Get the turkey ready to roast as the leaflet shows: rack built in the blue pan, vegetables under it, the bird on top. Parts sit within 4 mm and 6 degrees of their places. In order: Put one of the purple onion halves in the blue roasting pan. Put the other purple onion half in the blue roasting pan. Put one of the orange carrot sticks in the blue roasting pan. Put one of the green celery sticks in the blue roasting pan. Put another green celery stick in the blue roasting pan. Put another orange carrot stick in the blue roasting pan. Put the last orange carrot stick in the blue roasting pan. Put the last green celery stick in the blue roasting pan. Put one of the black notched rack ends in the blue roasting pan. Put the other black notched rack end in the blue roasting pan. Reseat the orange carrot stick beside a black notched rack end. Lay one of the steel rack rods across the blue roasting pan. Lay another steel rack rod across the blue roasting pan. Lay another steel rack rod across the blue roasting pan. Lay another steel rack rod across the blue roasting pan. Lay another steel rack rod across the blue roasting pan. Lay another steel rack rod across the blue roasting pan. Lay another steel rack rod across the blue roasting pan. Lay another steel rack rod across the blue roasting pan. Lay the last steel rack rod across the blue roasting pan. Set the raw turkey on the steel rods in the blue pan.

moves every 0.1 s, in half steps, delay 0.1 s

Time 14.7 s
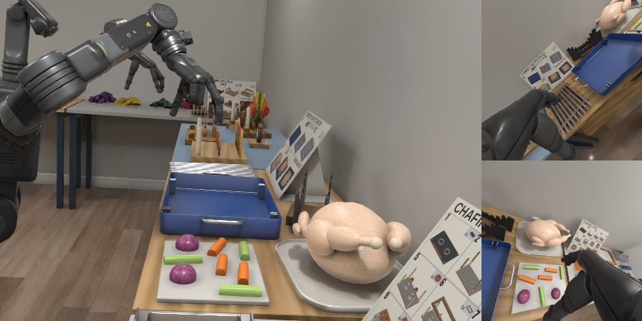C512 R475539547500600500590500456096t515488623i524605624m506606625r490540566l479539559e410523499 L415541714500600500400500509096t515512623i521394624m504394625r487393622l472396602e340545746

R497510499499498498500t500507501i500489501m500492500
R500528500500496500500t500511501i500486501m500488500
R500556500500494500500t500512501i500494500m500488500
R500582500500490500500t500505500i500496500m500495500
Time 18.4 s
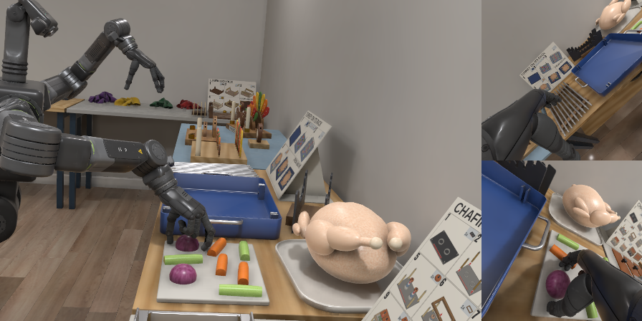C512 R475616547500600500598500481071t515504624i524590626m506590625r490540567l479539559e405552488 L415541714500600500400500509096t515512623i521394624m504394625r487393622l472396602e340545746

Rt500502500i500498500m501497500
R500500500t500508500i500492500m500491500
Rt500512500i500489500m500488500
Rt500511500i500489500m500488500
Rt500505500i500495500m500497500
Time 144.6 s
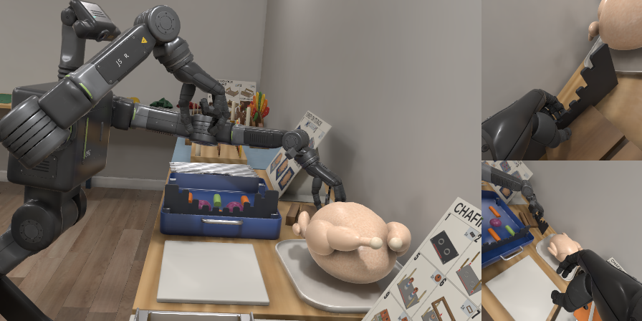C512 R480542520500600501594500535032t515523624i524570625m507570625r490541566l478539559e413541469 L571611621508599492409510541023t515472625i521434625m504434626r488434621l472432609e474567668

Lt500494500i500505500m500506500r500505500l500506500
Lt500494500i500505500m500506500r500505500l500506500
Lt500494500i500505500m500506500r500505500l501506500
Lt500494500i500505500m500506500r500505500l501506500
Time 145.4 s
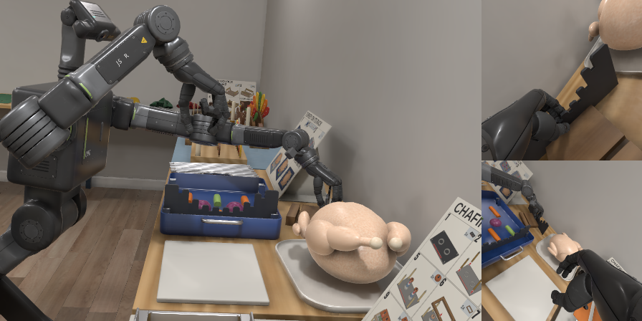C512 R480542520500600501594500535032t515523624i524570625m507570625r490541566l478539559e413541469 L571610621508599492409510541003t515463625i521443626m504447626r488447622l472446609e474567668

Lt505463480i499520491m501509495r501505498
L498496501m501510495r501506497l501501500
L497488499t503465481i496521490
L497478499t500464481m500509496
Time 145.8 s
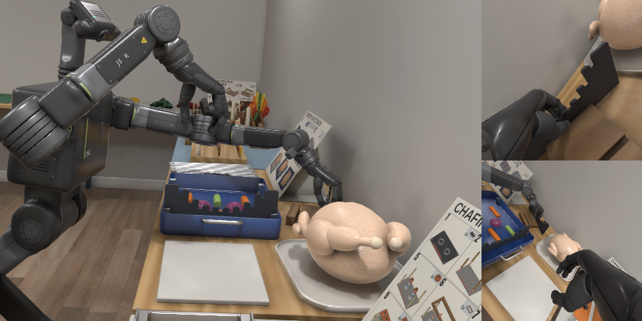C512 R480542520500600501594500535032t515523624i524570625m507570625r490541566l478539559e413541469 L571611621508599493409510540000t519459625i527443626m505446625r488449622l472447609e474567668

L498456501m500508496r501504498
L497436502
L492414502e502454508
L482406501
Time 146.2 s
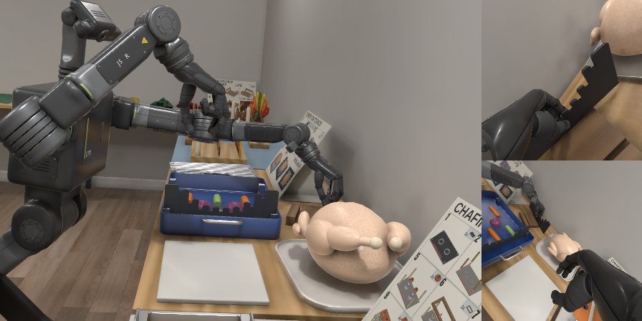C512 R481542520500600501594500535032t515523624i524570625m507570625r490541566l478539559e412541469 L571604621508599493409510541000t518459624i524443626m505446625r488449621l473448609e475564669

L458412500
L429432499
L406446499
L393456497
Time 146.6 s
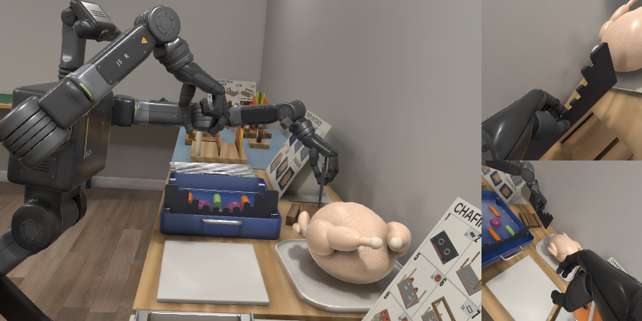C512 R481542520500600501594500535032t515523624i524570625m507570625r490541566l478539559e412541469 L563588620508599493409510541000t518459624i524443626m505446625r488449621l473448609e473557678

L386460497t499465481i496522489e472490570
L390464499500504500500e471486564
L400470512500512500500e469490561
L413478527499520503500e465500561
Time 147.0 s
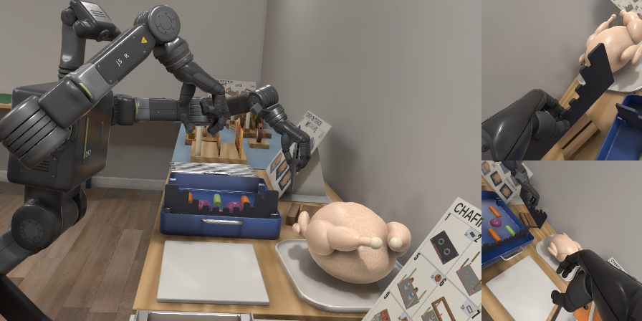C512 R480542520500600501594500535032t515523624i524570625m507570625r490541566l478539559e412541469 L541580619509599493410511541000t516458624i519442625m505446625r488450621l473448609e467555693

L426486545499530503500e458506565
L436494557499536503500i502523490r500501500
L441496564498540501500
L441498564500542500500
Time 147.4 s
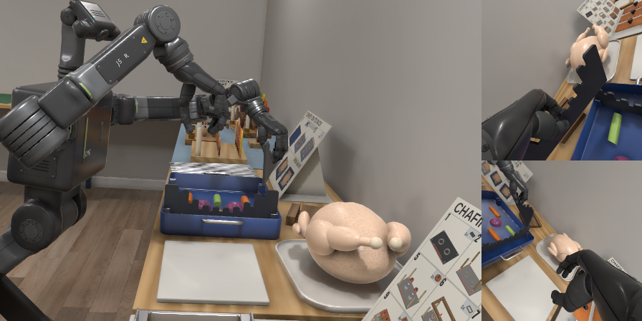C512 R480542520500600501594500535032t515523624i524570625m507570625r490541566l478539559e412541469 L525577627507599491419511557000t517458624i518442625m504446625r488452620l473448609e459555706

L442496563500542500500
L441496561499542503500t499466482m500510495r500504498
L441496561499542503500
L443496560500540500500
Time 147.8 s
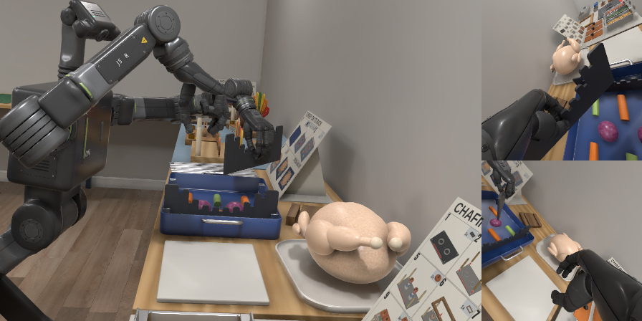C512 R480542520500600501594500535032t515523624i524570625m507570625r490541566l478539559e412541469 L513577639504599490439510578000t517458624i521442626m504446625r488450622l473448609e448558718

L444496562500540500500
L442496563498542501500
L443498560498542501500
L446502558500540500500
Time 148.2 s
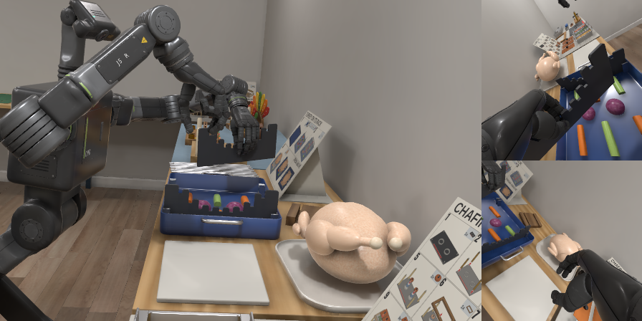C512 R481542520500600501594500535032t515523624i524570625m507570625r490541566l478539559e413541469 L501578652501599489463510592000t516459625i521443626m504446625r487450621l473448609e438559725

L452518552500540500500
L460534543499540503500
L469550533499540503500t498466481m501509495r501505498e484510508
L477556523500538500500e490510503
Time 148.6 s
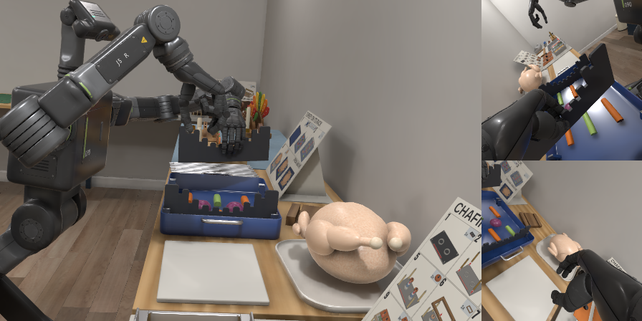C512 R480542520500600501594500535032t515523624i524570625m507570625r490541566l478539559e413541469 L491582662498599489491510599000t516459625i521443626m504446625r487450621l473448609e431561729

L484548517500528500500e500508500
L488530512500518500500
L494512506500508500500
hold
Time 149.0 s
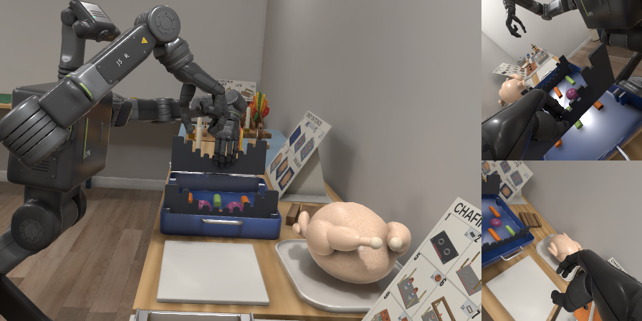C512 R481542520500600501594500535032t515523624i524570625m507570625r490541566l478539559e413541469 L488592666495599490511511599000t516459624i521443626m504446625r487450621l473448609e430562730

hold
hold
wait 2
L498496497
hold
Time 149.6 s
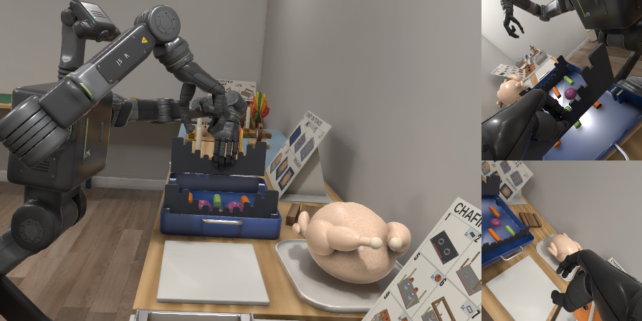C512 R480542520500600501594500535032t515523624i524570625m507570625r490541566l478539559e413541469 L487593666495599490512511599000t516459624i521443626m504446625r487450621l473448609e430563730

Lt497466482r501504498
hold
hold
L500500500503502501500
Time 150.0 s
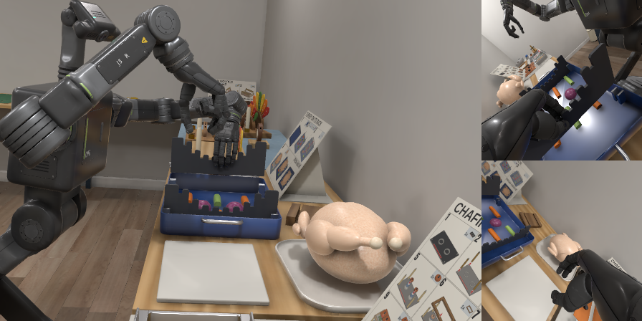C512 R480542520500600501594500535032t515523624i524570625m507570625r490541566l478539559e413541469 L487593666495599490512511599000t516459625i521443626m504446625r487450622l473448609e430563729

L500504500503506501500
L503508501505508501500
L503514501505508501500
L500518500
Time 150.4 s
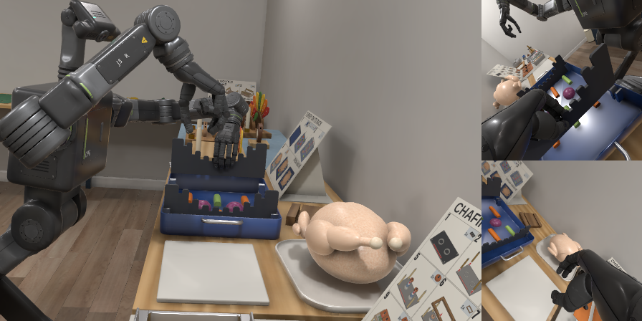C512 R480542520500600501594500535032t515523624i524570625m507570625r490541566l478539559e413541469 L488594666494600492515509598000t516459625i521443626m504446625r487450622l473448609e432563729

L497522499t497466481i499521490r501505497
L497526499
L498532501
L498538501i502522490m501508496r501504498
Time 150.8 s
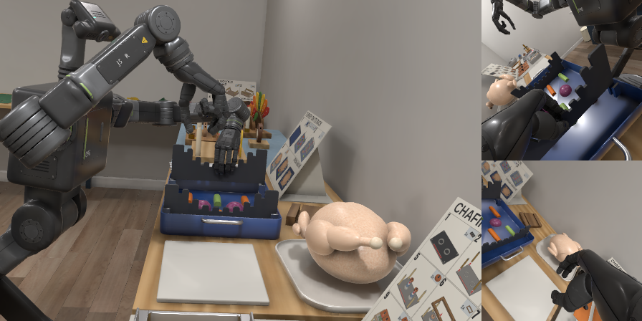C512 R480542520500600501594500535032t515523624i524570625m507570625r490541566l478539559e413541469 L488599666494600494517507598000t515459624i517443625m504446625r487451621l473448609e432565728

L498556501t505464481i503519492m501509496r501503499
L499564503
L499558503502502503500
L498544501
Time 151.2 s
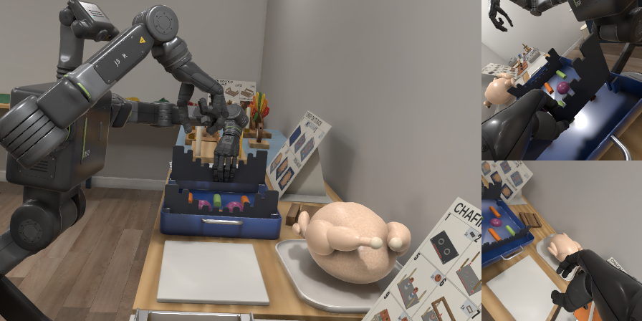C512 R480542520500600501594499535032t515523624i524570625m507570625r490541566l478539559e413541469 L488605666495600493517508598000t518458624i517443625m505446625r488450621l473448609e432566728

L498534501
Lt500475485i503520491
Lm500504498
L497496499t500478486i503521491
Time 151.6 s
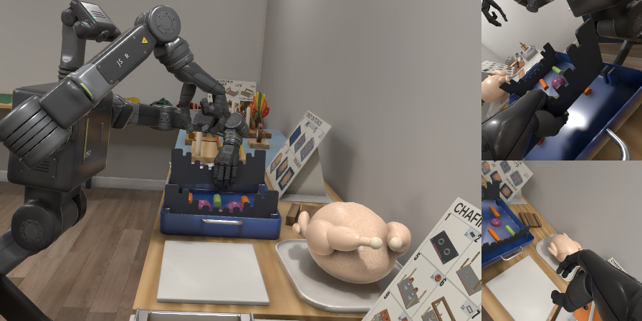C512 R481542520500600501594500535032t515523624i524570625m507570625r490541566l478539559e413541469 L488612666494600494518507598000t520446620i517443625m505453622r488453620l473448609e431568728

Li501521491m500501499
hold
L500494500
L500488500
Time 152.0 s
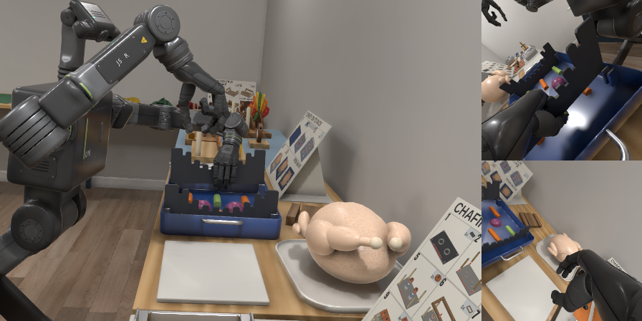C512 R480542520500600501594500535032t515523624i524570625m507570625r490541566l478539559e413541469 L488612666494600494518507598000t521446620i516442625m505454621r488453620l473448609e431568728

L497480499
L497468499
L497462499m500501500
L499458498
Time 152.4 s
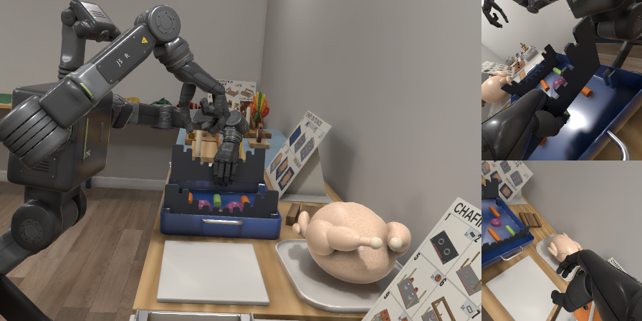C512 R481542520500600501594500535032t515523624i524570625m507570625r490541566l478539559e413541469 L488609666494600494518507598000t521446620i516442625m505454621r488453620l473448609e432567728

L497464499m500501500
L500472500
L498484501
hold
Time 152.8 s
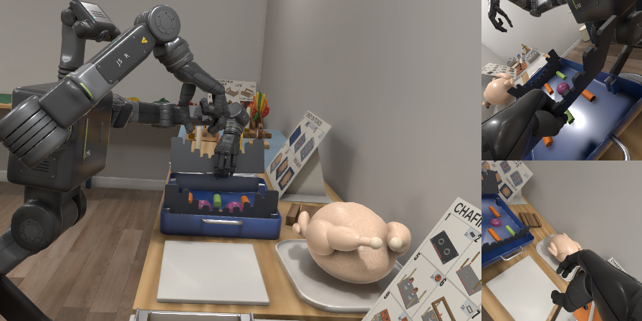C512 R480542520500600501594500535032t515523624i524570625m507570625r490541566l478539559e413541469 L488602666494600494518507598000t521446620i516442625m505454621r488453620l473448609e432566728

hold
hold
L499496498505500501500
L500496500510500501500
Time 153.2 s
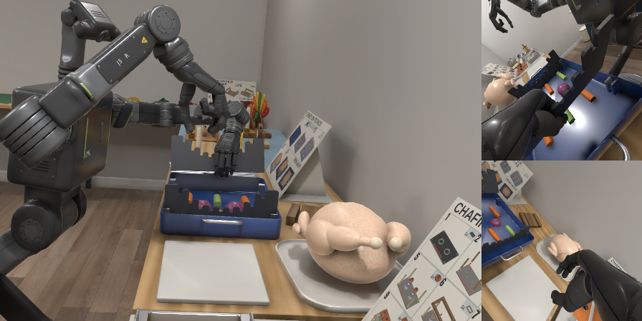C512 R480542520500600501594500535032t515523624i524570625m507570625r490541566l478539559e413541469 L488602667494600494518507598000t521446620i516442625m505454621r488453620l473448609e432566728

L500498500518502503500
L498500501526504505500e525488487
L498500501532506506500
L498500501534506505500
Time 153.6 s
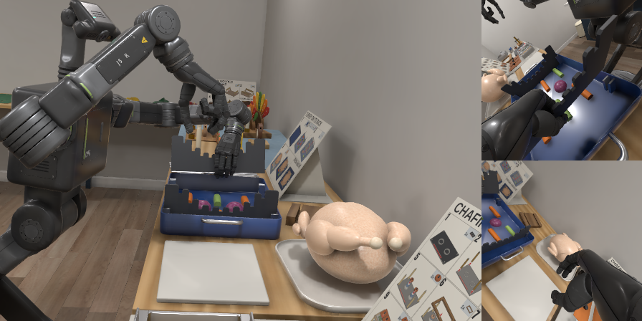C512 R480542520500600501594500535032t515523624i524570625m507570625r490541566l478539559e413541469 L488602667491599506519496598000t521446620i516442625m505454621r488453620l473448609e436565726

L500500500532504506500t498479487
L499500503529504506500
L498500501523504503500
L498498501514502501500
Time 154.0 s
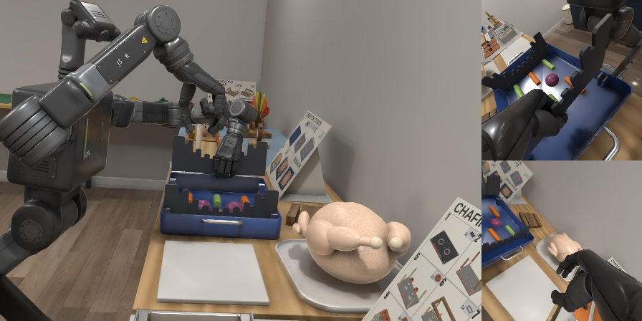C512 R481542520500600501594500535032t515523624i524570625m507570625r490541566l478539559e413541469 L488603668487595529523475594000t521446620i516442625m505454621r488453620l473448609e443564722

Lt499479486
hold
L497496499500500500500
Lt499479487
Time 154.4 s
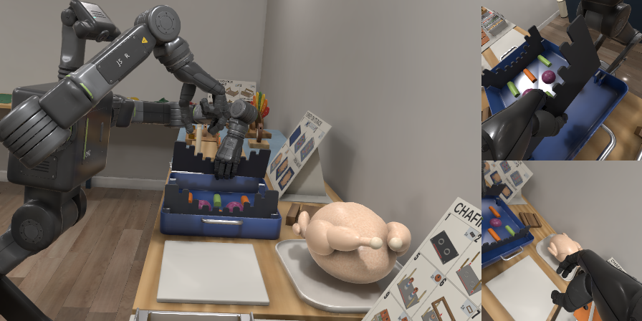C512 R481542520500600501594500535032t515523624i524570625m507570625r490541566l478539559e413541469 L488603669487593535524469592000t521445620i516442625m505454622r488453620l473448609e445563720

hold
L497496499495500499500
L497498499490502499500
L498500501482502497500
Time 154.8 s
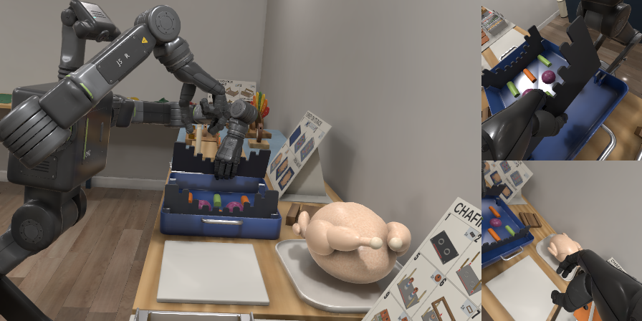C512 R481542520500600501594500535032t515523624i524570625m507570625r490541566l478539559e413541469 L488603669487593534524469592000t521445620i516442625m505454622r488453620l473448609e444564720

L499502503473504493500
L498504504465504493500
L495506503464504494500
L497508502465504493500
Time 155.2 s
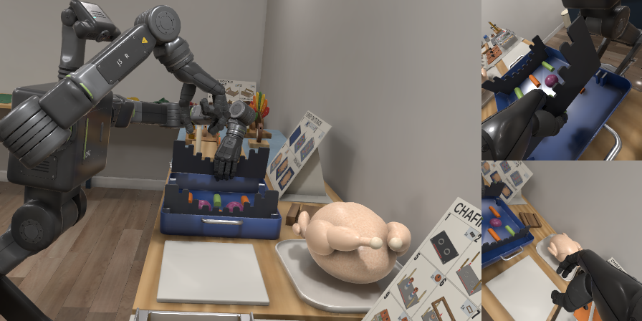C512 R481542520500600501594500535032t515523624i524570625m507570625r490541566l478539559e413541469 L488605668491598518526485595000t521445620i516442625m505454622r488453620l473448609e440565724

L498508504470504493500
L498512501476504496500
L498516501487502498500
L497522499
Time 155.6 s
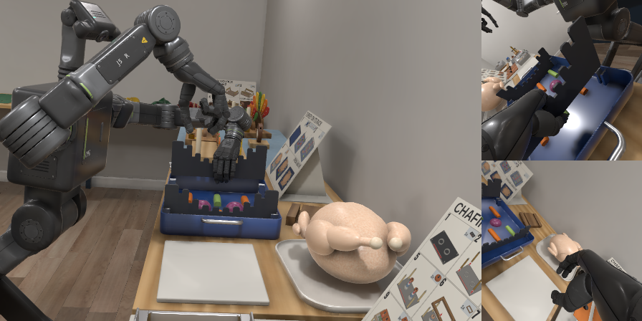C512 R480542520500600501594500535032t515523624i524570625m507570625r490541566l478539559e413541469 L488608668496600497529504596000t521445620i516442625m505454622r488453620l473448609e434567727

L497528499
L497536499
L498542501
L498542501
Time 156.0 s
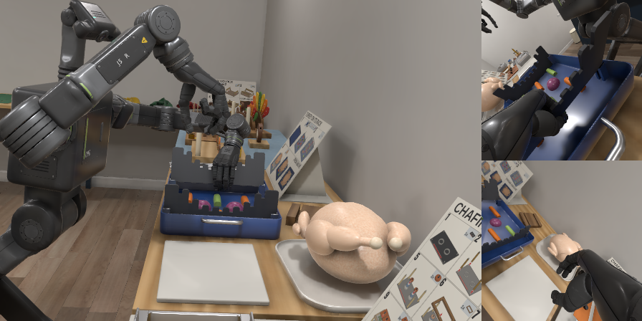C512 R480542520500600501594500535032t515523624i524570625m507570625r490541566l478539559e413541469 L488614668496600495529506596000t522445620i516441626m505454621r488453620l473448609e433569727

L498540501t497480487
L498538501e499506498
L499542503t497479487e502506496
L499544503e502508496
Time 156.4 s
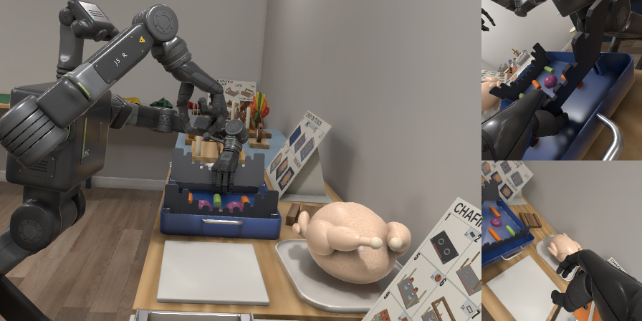C512 R479542520501600501594499535032t515523624i524570625m507570625r490541566l478539559e413541469 L488618668497600494529507596000t523445620i516443625m505455621r488453620l473448609e432570727

L500544504
hold
L505502504500500500500
hold
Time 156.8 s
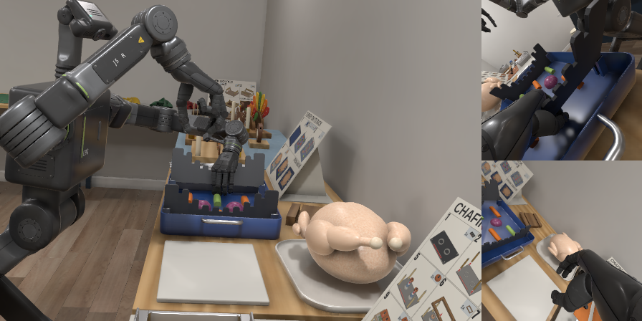C512 R479542520500600501594499535032t515523624i524570625m507570625r490541566l478539559e413541469 L488618667497600493529508595000t525445619i516444624m505455621r488453620l473448609e433570727

Lt496481487i503519493
R498498501
Lt497482487
Lt497484487i503519493
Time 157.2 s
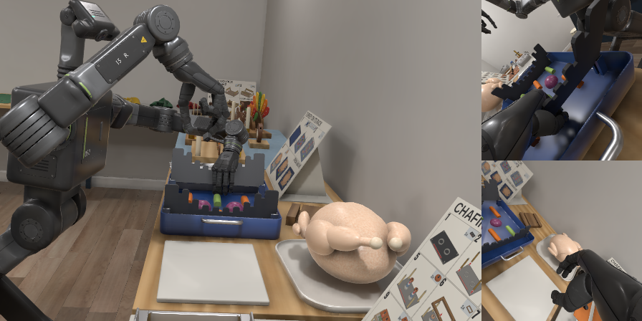C512 R480542520500600501594499535032t515523624i524570625m507570625r490541566l478539559e413541469 L489618668498600492529508595000t525444619i516442625m505455621r488453620l473448609e432570727

L502500499t495491492i503514495m499498501r500499500
L500496500t494498497i503509498m499495502r499498501
L500484500t494506501i503504500m499493503r499497501
L500472500t493510502i502500501m500493503r499497502
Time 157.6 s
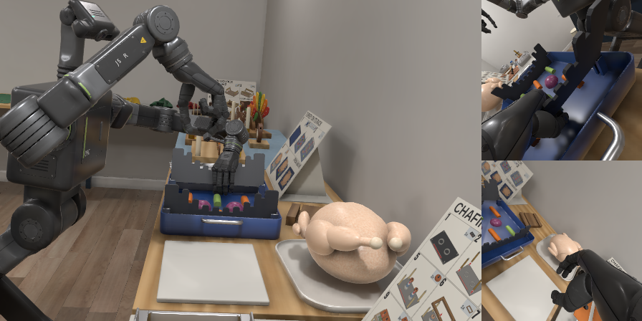C512 R480542520500600501594500535032t515523624i524570625m507570625r490541566l478539559e412541469 L489618668498600492529508595000t524447618i516443625m504454622r488453620l473448609e432570727

L500464500t494502500i502505499m500497501r500499501
L498460501t498489496i501511496m500502499r500501500
L498466501t501478489i500518492m500506497r501504498
L498474501t502475487i500520491m501507497
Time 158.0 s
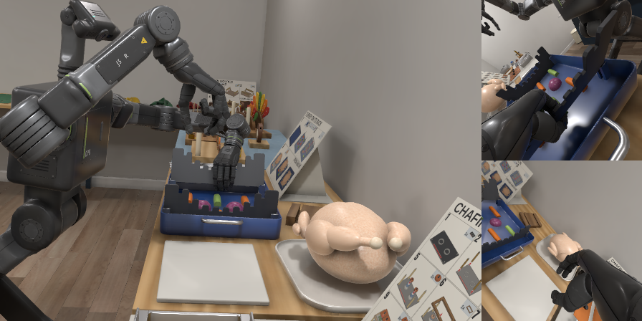C512 R480542520500600501594500535032t515523624i524570625m507570625r490541566l478539559e412541469 L489612667497600493529508596000t518452620i519441627m504448624r488451621l473448609e433569727

L498484501t502476487i502522491
L498490501i503523490
hold
L499494498
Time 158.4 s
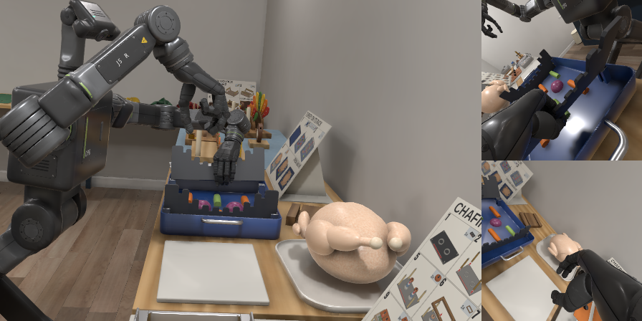C512 R480542520500600501594500535032t515523624i524570625m507570625r490541566l478539559e412541469 L489609668497600493529508595000t518448620i519441626m505452622r488453620l473448609e433568727

R497498499 L495496499t497475486i492522490m500501500
Li490519491m500499501l502505498
Ll503506498
Lt502476486i494521490m500500499r500501499l505506498
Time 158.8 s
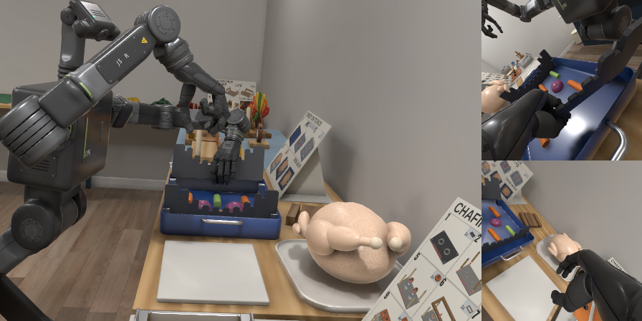C512 R480542520500600501594500535032t515523624i524570625m507570625r490541566l478539559e412541469 L489609668497600493529508595000t518448620i526444626m505454622r488453620l471446610e433568727

L497496499m500502499r500501500l504503499
Lt505477486l502501499
Li499524489
Lt505477486
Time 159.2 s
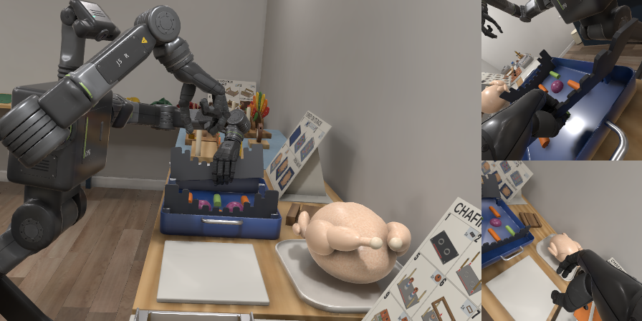C512 R481542520500600501594500535032t515523624i524570625m507570625r490541566l478539559e412541469 L489609668497600493529508595000t516447620i521442626m504453622r488454620l474448609e432568727

Ll501501499
L498496501501500502500
L498494501507498503500
L499490498512496504500t506476486l501500500
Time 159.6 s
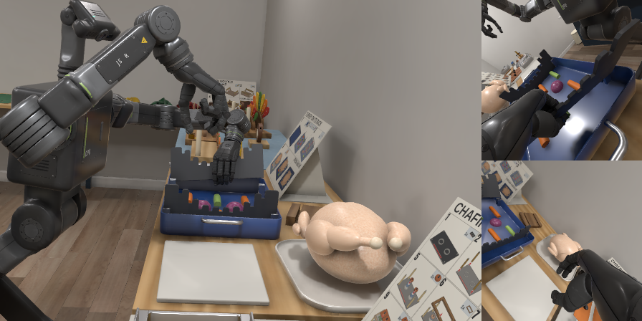C512 R480542520500600501594500535032t515523624i524570625m507570625r490541566l478539559e412541469 L489609668496600493528508596000t516447620i520441626m504453622r488454620l473448609e433568727

L501486497522494505500
L501484497530490507500t507476485
L501482497534488510500i499525489l500501499
L501482497536488509500
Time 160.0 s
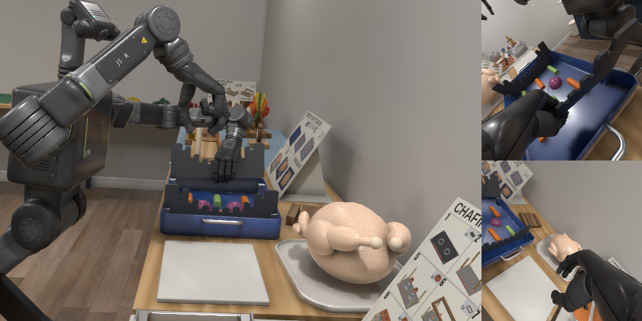C512 R480542520500600501594500535032t515523624i524570625m507570625r490541566l478539559e412541469 L489607668492599510523493597000t516447620i520441626m504453622r488454620l474447609e436567726

L501482497536490509500e534482479
L501482497531490509500t507476485
L501486497523492507500r500501500
L499490498515496505500l501500500
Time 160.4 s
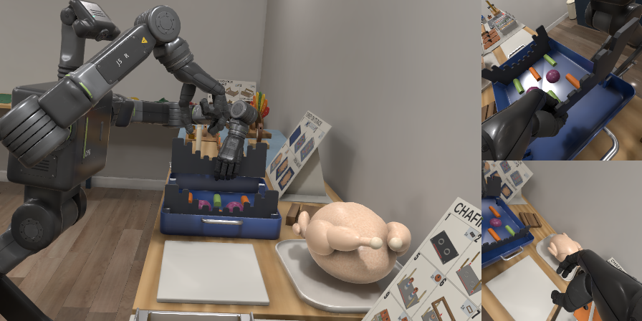C512 R481542520500600501594500535032t515523624i524570625m507570625r490541566l478539559e412541469 L489604669484594531517471594000t517446620i521441626m504453622r488454620l473447608e443564721

L498494501507498500500
Lt508476484r500499500
Li498526488
Lr500500499l500501500
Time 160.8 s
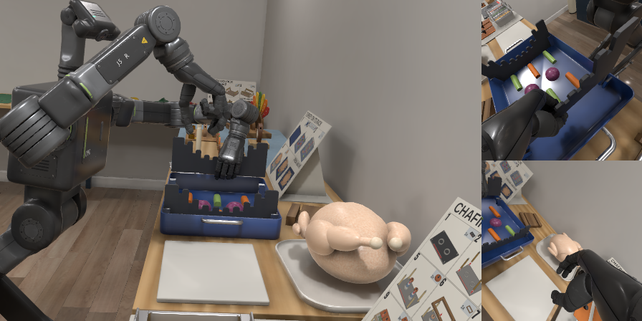C512 R481542520500600501594500535032t515523624i524570625m507570625r490541566l478539559e412541469 L489603669483592536516467593000t517446620i521441626m504453622r488454620l474446609e445563720

L499496498r500501499
L499498498
L497502499
L497506499t508476484m500502498
L498512501
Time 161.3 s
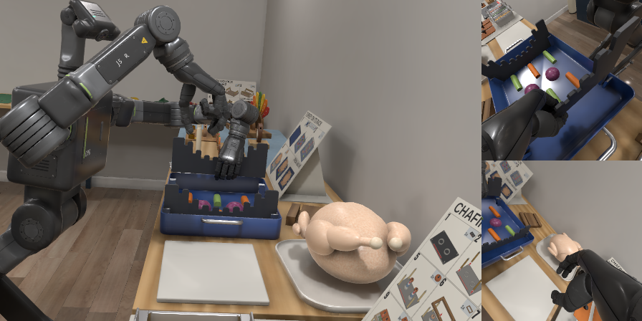C512 R481542520500600501594500535032t515523624i524570625m507570625r490541566l478539559e412541469 L489604669483592536516467593000t517446620i522441626m504453622r488454619l473446609e445564720

L498518501t509476484
L497520499m500502499
L497524499
L497530499
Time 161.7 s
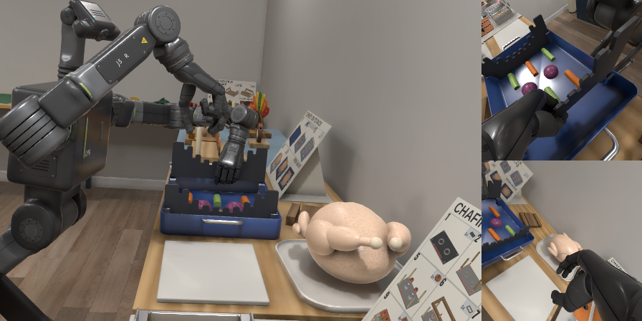C512 R481542520500600501594500535032t515523624i524570625m507570625r490541566l478539559e412541469 L489608669483592536516467593000t517446620i522441626m504453621r488454619l473446609e444565720

L497536499
L497540499t509475484
L500538500
L498534501m501501500
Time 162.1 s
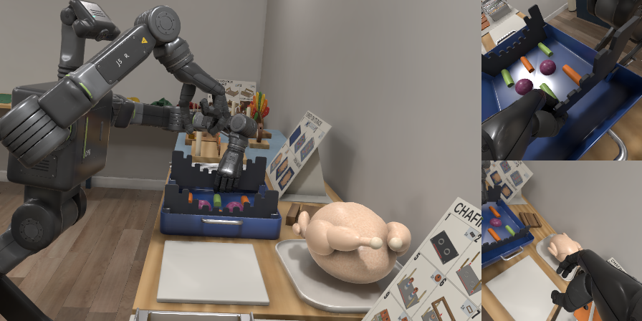C512 R481542520500600501594500535032t515523624i524570625m507570625r490541566l478539559e412541469 L489616669483592536516467593000t517446620i522441626m504454621r488454619l473446609e444568720

L498532501t510474483
L499536503t503476485i498521491m500501499
L499536503501502502500m500502499
L500536504503502501500
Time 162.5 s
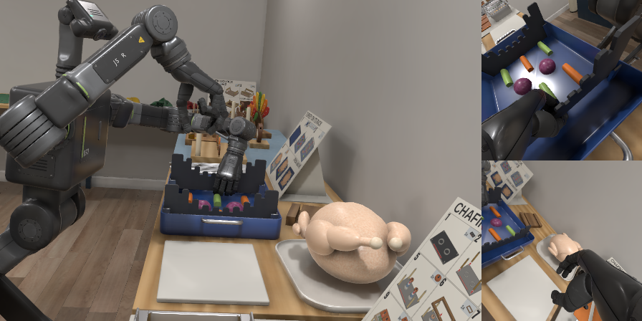C512 R479542520501600501594499535032t515523624i524570625m507570625r490541566l478539559e412541469 L489617668483593534515469594000t516448621i521444625m505454621r488454619l473447609e443569720

hold
hold
hold
L506530506
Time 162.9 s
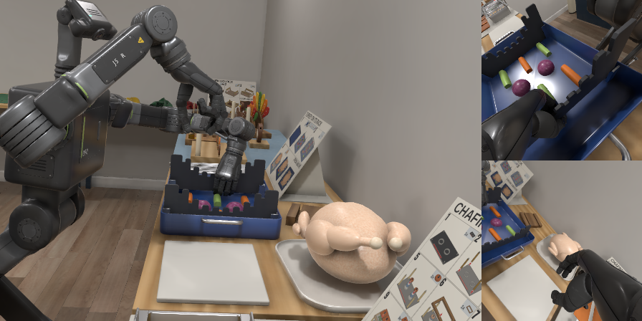C512 R479542520500600501594499535032t515523624i524570625m507570625r490541566l478539559e413541469 L488618668483593534516469594000t515450621i518445624m505456621r488454619l473447609e443569720

L506522506
L505508504
L504492502
L501476502
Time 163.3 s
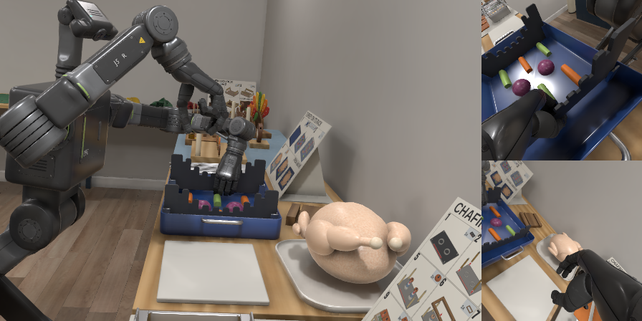C512 R480542520500600501594499535032t515523624i524570625m507570625r490541566l478539559e413541469 L488617668483592534516468593000t515449621i518443625m505455621r488454619l473447609e444569720

L499460498i502523490
L495448496t504476486e504478500
L492448495t504477486m500502499e504476500
L493450497t503477486
